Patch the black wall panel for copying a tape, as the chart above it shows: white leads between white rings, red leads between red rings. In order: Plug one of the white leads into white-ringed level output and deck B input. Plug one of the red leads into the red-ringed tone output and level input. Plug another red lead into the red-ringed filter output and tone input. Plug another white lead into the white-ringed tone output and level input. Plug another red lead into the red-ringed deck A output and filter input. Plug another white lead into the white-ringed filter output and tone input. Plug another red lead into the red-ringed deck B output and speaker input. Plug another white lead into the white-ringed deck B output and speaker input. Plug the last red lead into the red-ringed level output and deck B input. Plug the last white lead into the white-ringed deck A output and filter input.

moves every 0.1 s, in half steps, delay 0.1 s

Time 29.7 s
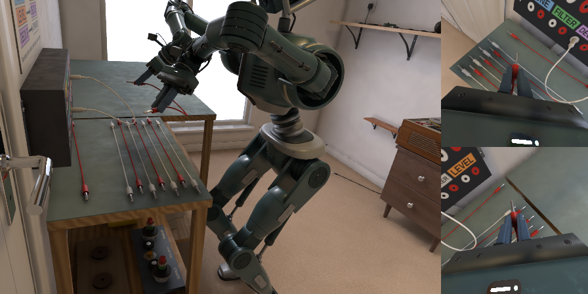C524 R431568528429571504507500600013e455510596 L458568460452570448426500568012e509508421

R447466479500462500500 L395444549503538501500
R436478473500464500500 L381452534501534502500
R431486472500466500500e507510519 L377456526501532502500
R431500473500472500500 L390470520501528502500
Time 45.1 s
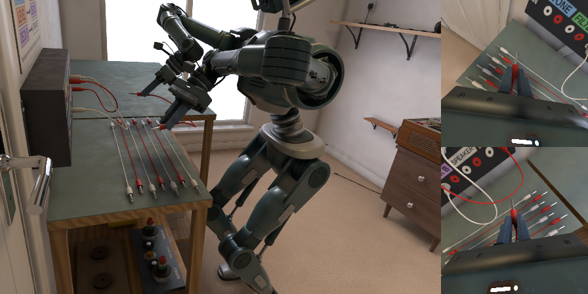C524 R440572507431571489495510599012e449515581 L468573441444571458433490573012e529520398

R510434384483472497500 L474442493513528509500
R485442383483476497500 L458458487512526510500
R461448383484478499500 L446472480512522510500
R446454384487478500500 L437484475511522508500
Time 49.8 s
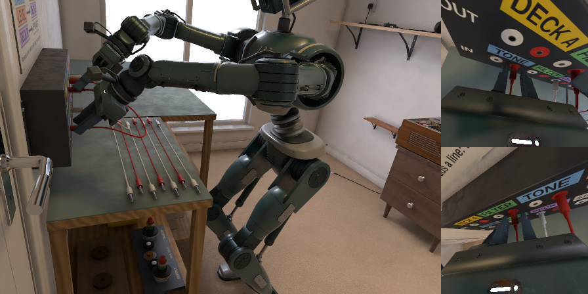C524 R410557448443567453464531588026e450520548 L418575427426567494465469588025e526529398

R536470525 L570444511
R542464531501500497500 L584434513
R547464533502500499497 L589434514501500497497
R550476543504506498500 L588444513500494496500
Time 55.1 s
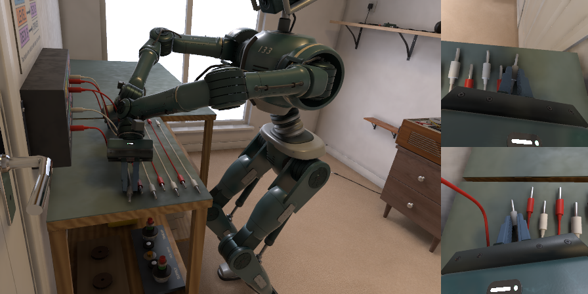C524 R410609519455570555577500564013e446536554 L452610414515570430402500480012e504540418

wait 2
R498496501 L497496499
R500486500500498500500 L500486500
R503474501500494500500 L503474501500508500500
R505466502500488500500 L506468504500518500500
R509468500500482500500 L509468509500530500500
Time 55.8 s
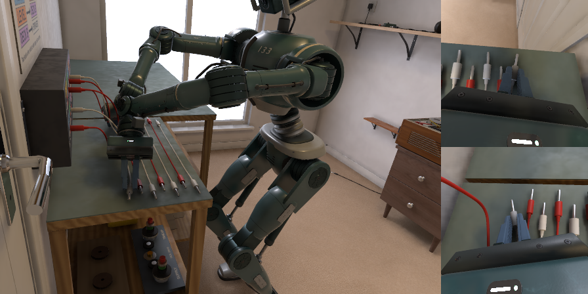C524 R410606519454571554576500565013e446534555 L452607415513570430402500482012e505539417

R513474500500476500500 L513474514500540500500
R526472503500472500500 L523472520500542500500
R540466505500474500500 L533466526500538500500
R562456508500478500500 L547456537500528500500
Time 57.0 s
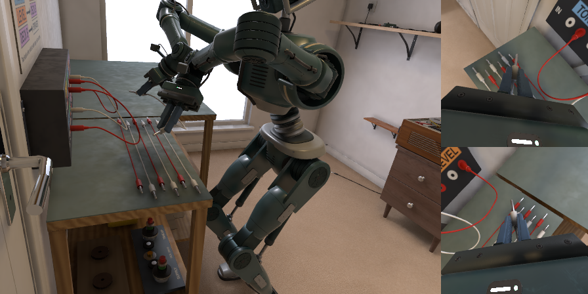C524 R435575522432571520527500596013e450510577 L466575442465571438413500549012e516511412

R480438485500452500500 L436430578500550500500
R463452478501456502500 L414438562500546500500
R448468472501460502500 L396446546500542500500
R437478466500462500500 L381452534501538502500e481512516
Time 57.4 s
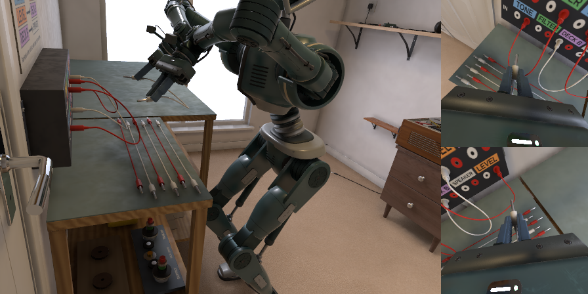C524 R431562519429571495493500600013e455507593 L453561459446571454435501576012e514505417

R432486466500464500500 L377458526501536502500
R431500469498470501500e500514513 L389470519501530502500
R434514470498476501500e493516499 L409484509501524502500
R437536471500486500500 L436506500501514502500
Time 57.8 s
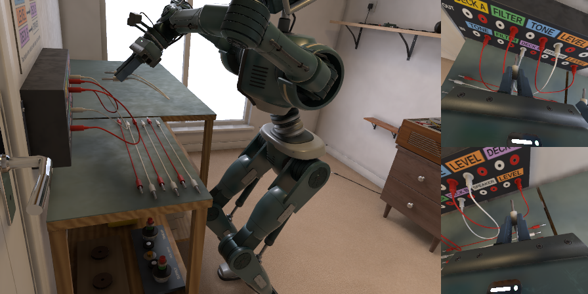C524 R417560512433571478468500595013e456510598 L429552465437571469456500590012e509507422

R440552473500494500500 L454522493
R444560476 L468530489
R450558480 L473528486500500500500
R463546483 L480522490
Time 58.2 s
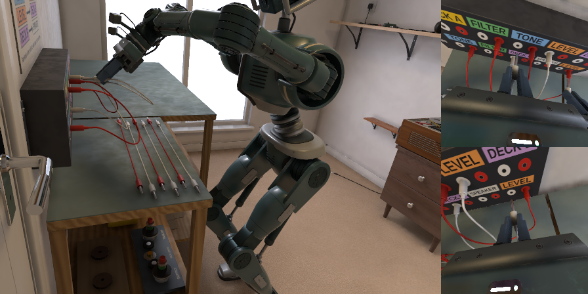C524 R404568506435571473462500593013e452516593 L418555465434571473462500593012e506511424

R476530487 L486516494
R488514495
hold
hold
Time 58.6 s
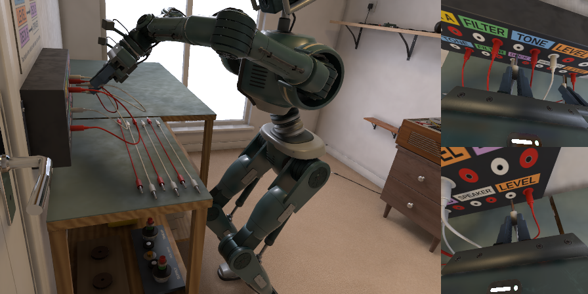C524 R398575504434571473462500593013e450519589 L415558463435571473462500593012e505513424

hold
hold
R495502498 L491500495
R489504496 L482502491
R484504494 L478502491
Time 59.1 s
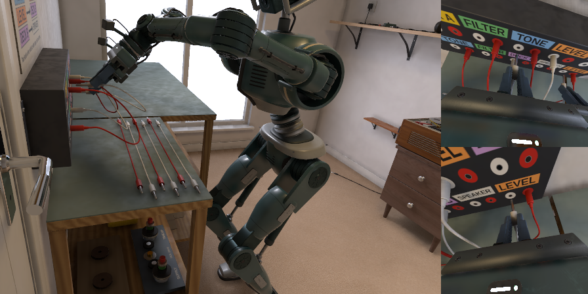C524 R398575504434571473462500593013e450519589 L415558463434571473462500593012e505513424

R483500493 L480500492
R480498490 L478498491
R477500489 L477500489
R471500490 L474500488
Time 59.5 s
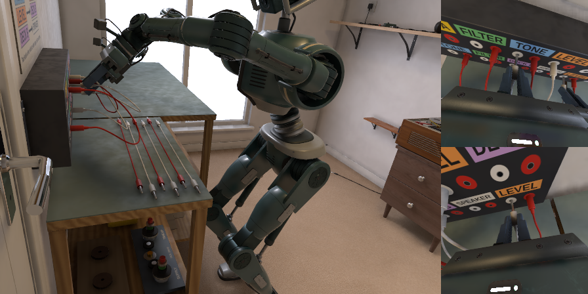C524 R394576502434571473462500593013e449520587 L410558461434571474462500593012e503514426

R471500490 L472500487
R468500489 L468502484
R468502489 L469502486499500503500
R465502488 L463502484
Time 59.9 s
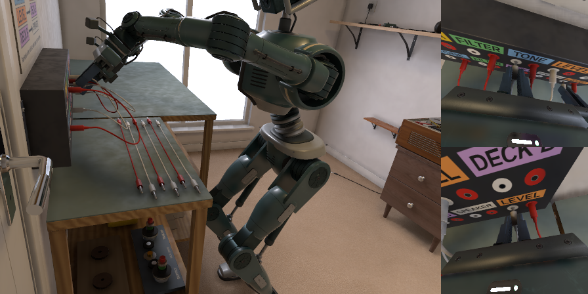C524 R391575501435572474462500593012e448520584 L407558460436572474462500593012e502516428

R472502489 L466500485
R479502493 L478500491
L480500490
hold
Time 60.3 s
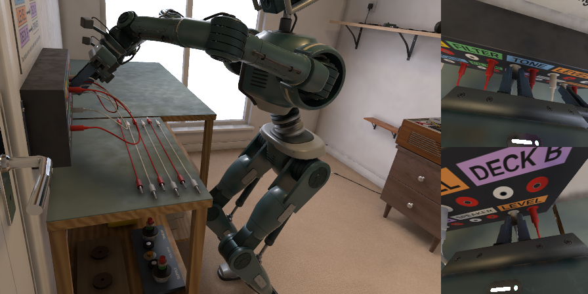C524 R388575500436572474463500593012e448521582 L404559459436572473462501593012e501517429

hold
hold
hold
hold
R487500495 L488500495
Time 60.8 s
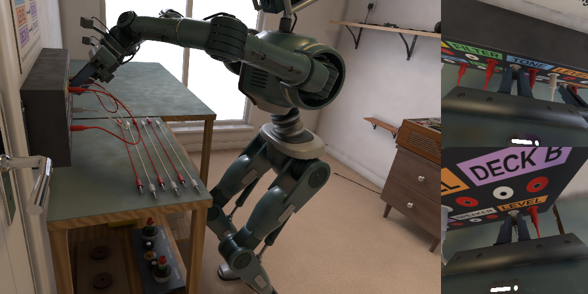C524 R388575500436572474463500593012e448521582 L404558459436572473462501593012e501517429

R495500498497498504514e503492505 L495500498500500504514
R496500497 L497500499
hold
hold
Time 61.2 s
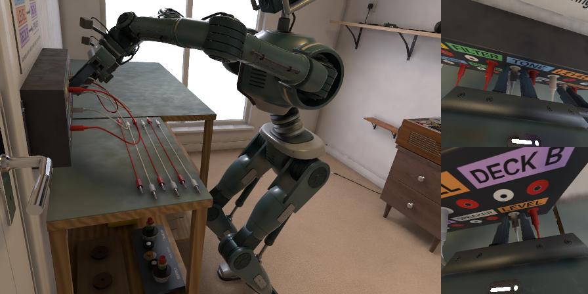C524 R388576499435571473462500592026e448520583 L404559458435571473462500593026e501516428

R503498501501500502500
hold
R503498501 L500498500
R512490505 L508492503
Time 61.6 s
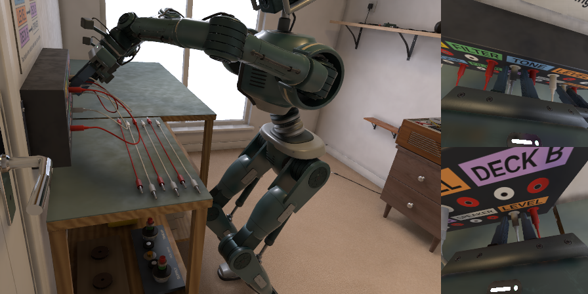C524 R388575499434571473462500592026e448520583 L404559459434571473462500593026e501516428

R526476512 L517486507
R547456519 L531476514
R564440527501500497500 L542470517499500498500
R576430532 L548462521
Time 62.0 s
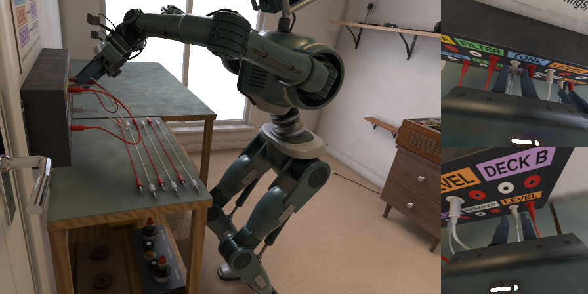C524 R395569502434570473462500592026e450517587 L409555460434571474462500593026e503514427

R581428534501502497497 L553464521501498497497
R580442537501508497500 L565476515501494497500
R577460540501514497500 L579492506499486498500
R571488545502524499500e518476518 L597516497499476498500
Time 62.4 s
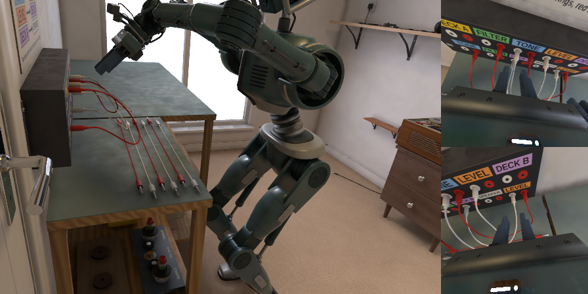C524 R412556510435572476465500594023e455510596 L421549464436571472460500592023e507508424

R567512550500532500500e512480503 L613536490500468500500
R563530552500538500500 L625552483500462500500
R560538551500542500500 L629558477500458500500
R552550548502544499500 L618566467499456498500
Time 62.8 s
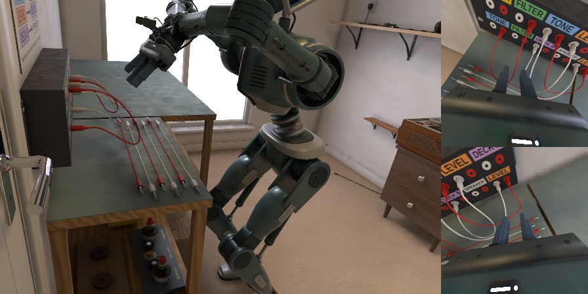C524 R426558520430571491487500599023e458507598 L445556462444571458440500580023e512505420

R542564544502546499500 L600576458499454498500e497512495
R526580541500550500500 L580590445499450498500e494508501
R517590539500552500500 L565596437500448500500e490520498
R511596537500552500500 L557600430500446500500
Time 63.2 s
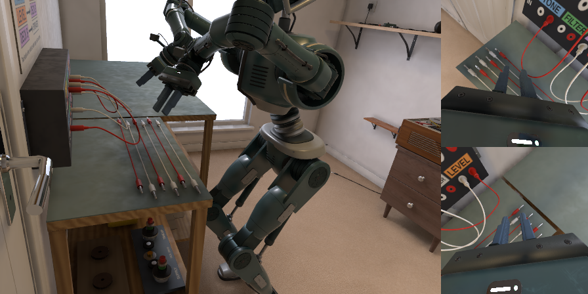C524 R433572529431571515521500598023e454508590 L464572452461571441417500556023e512507418

R509596533500550500500 L550600429500448500500
R499588525500548500500 L536590433500450500500
R484576517500544500500 L517576438500456500500
R461552501500538500500 L482552444500464500500
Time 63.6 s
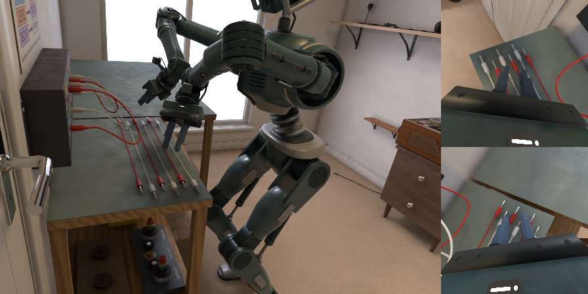C524 R434591535440570538554500584023e448519579 L473592438484571431403500522023e510517415

R438530488500530500500 L451530450500472500500
R423514475499524498500 L431514458500478500500
R422508473499518498500 L426506463500482500500
R438502477500514500500 L438502473500486500500
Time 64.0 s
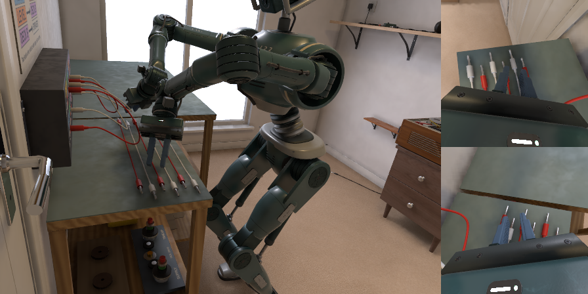C524 R421597532450571550571499571023e446525572 L463598428498570429400500502023e508524415

R459500484498508501500 L458500483500492500500
R480500492 L479500493
R494500496
hold
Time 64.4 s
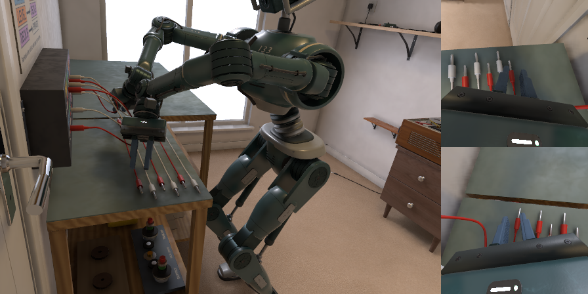C524 R413598529453571553575500567023e445527568 L455598424503570429400500496023e505527418

hold
R500514500500502500500 L498514501500500500503
R500528500500506500500 L497528499
R500536500502516499500 L499536498502494499500
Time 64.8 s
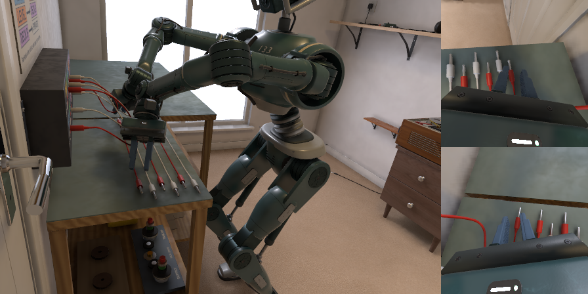C524 R413599529453571553575500566023e445528567 L455600424502570429400500497026e505527418

R500532500500524500500 L499532498501490502500
R500530500500522500500 L500530500500490500500
R500528500500516500500 L500526500500492500500
R500524500 L500522500
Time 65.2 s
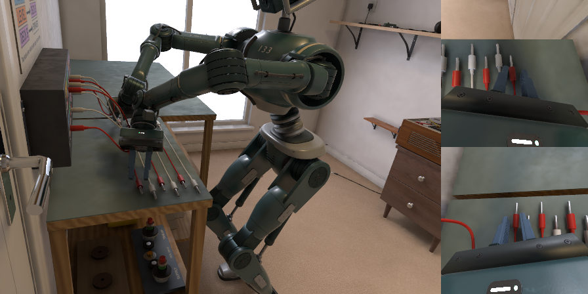C524 R413606529462571559584500555023e445533563 L455607424507571430400500491026e503532420

R500518500 L500520500
R500510500
hold
R500502500500502500500
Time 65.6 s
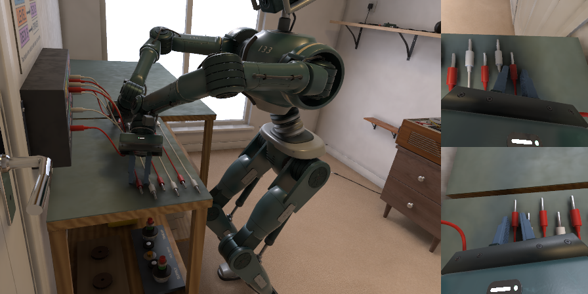C524 R413609529463571560585500553023e445536561 L455610424507571430401500489026e502534420

R500502500500502500496 L500502500500500500493
R500502500500500500500
hold
hold
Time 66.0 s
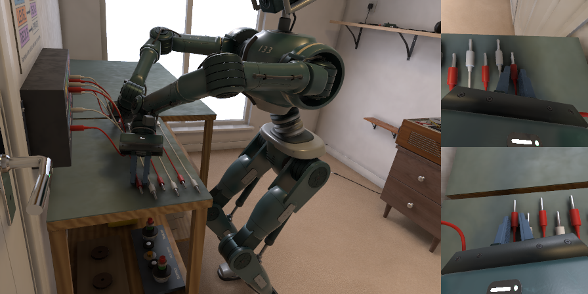C524 R413609529463570561585500552020e445536561 L455610424507571430401500489019e502534420

R499502498500500500480 L498502501500500500480
hold
hold
hold
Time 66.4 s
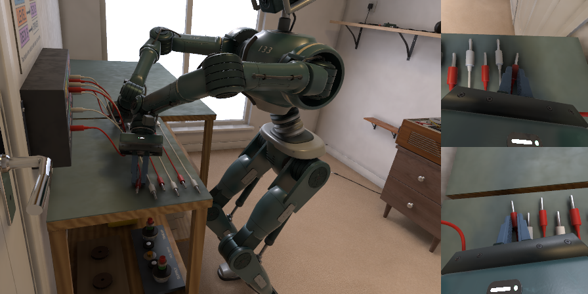C524 R413609529463570561585500552013e445536561 L455610424508570429401500489012e502534421

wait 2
R500494500 L499494498
R500484500499498498500 L500484500
R504470500500490500500 L503468501500504500500
R512458501500482500500 L508458507500508500500
R524448499500470500500e503450530 L518450518500518500500
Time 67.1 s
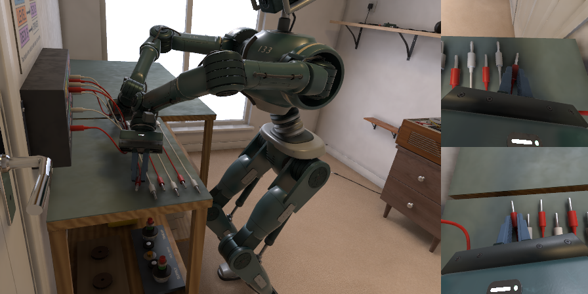C524 R414606529461571559584500555013e445534562 L455607424507571429400500490012e503532420

R539442499500460500500 L528442531500526500500
R558436496500456500500 L543436543500534500500
R569432491500456500500 L551432551500540500500
R569428473496454500500 L546430549504544503500
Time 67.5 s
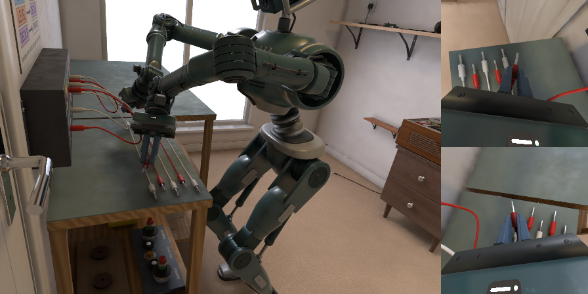C524 R421594529447571547566500575013e446523570 L461595430494571430400499508012e507523416

R565428451494452501500 L533428540505546506500
R554428425489452501500 L516426528509548509500
R548428403485450501500 L502424517510548511500e572452461
R543426392482450500500 L491424509511550513500
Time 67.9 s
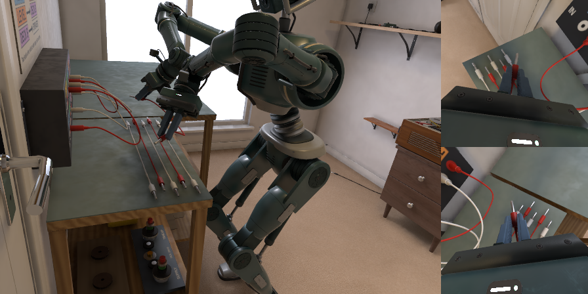C524 R435579519434572523537505593013e449513573 L468580439468572438409494541012e517512410

R539430388482450500500 L481424507511550514500
R521440383483452502500 L462430499513548514500
R503452378481452502500 L437434489511548513500
R481466374481452502500 L410440475511546513500
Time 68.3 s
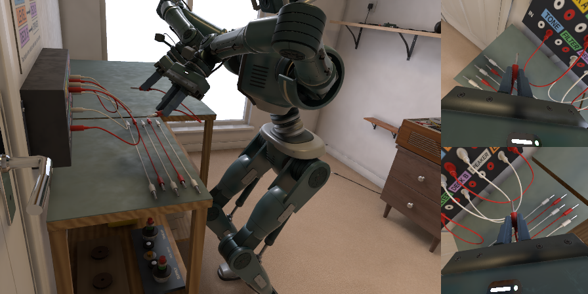C524 R442565496432572490503516599013e451507568 L464564440443572461430482569012e535507400

R465480373483454502500 L393446468511544513500
R455498384487462500500e490526471 L393462468510538511500e508518489
R451512399488470499500e491530469 L407478474507530510500
R449532423491482500500 L430498483504518507500
